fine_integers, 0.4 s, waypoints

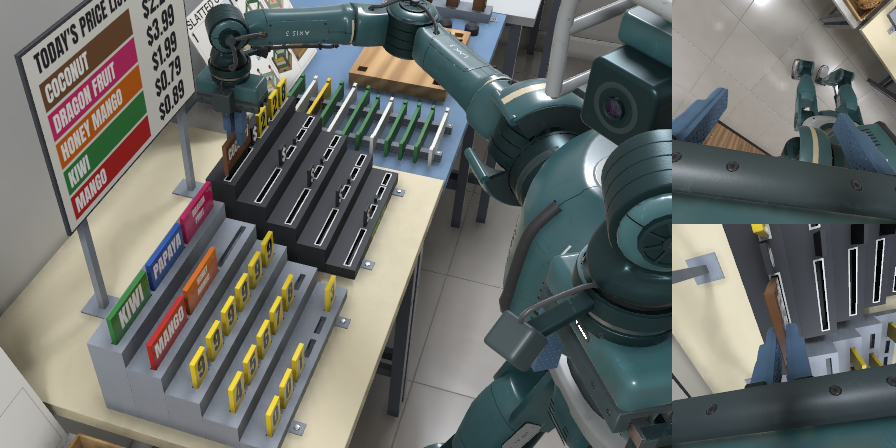R 437 -535 220, 0 0 -100, -86 51 0, 7. L 269 318 543, 0 0 -100, 0 -100 0, 110. Base. Camera 516 598 1025, -17 -73 -67, -98 21 1
43661,-53547,21966,15505,-27264,42,685,26851,31818,54310,31411,-1,21,11000,0,0,0

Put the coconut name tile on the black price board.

43612,-53538,21265,15531,-27316,-54,0,26850,31822,54305,31413,0,20,11000,-12,-4,1
